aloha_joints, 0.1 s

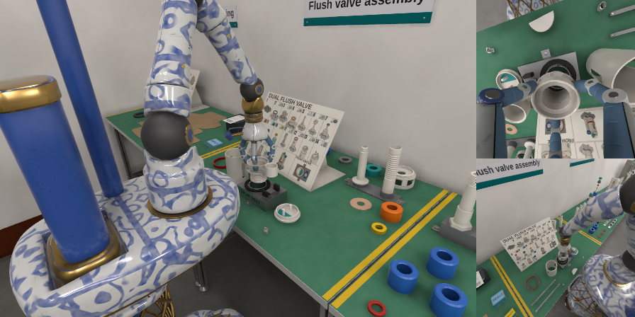R joints -42 28 -27 128 20 31 -44, 391 106 132, -2 -5 -100, 71 71 -5, 68, tips 0 -40 144, 35 20 145, -39 23 146. Torso joints 585. Base. Camera -153 -575 593, 51 74 -45, 80 -60 -8
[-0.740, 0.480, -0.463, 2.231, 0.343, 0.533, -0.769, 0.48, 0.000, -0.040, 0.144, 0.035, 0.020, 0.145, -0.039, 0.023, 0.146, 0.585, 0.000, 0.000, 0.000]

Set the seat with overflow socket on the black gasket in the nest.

[-0.715, 0.502, -0.438, 2.233, 0.365, 0.506, -0.790, 0.38, 0.000, -0.014, 0.135, 0.003, 0.003, 0.132, -0.005, 0.001, 0.132, 0.585, 0.000, 0.000, 0.000]
